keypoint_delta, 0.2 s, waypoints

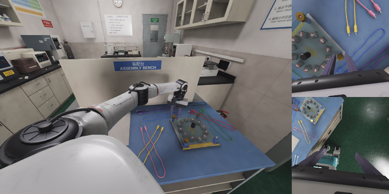R 311 50 -65, 0 100 0, 59 0 -81, 128. L 212 512 541, -1 100 0, -89 -1 46, 37. Base. Head 54 32. Camera 575, 0 53 85, 100 0 0

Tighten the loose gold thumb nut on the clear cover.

R500500500 L500500500493500474506500525 B500500500
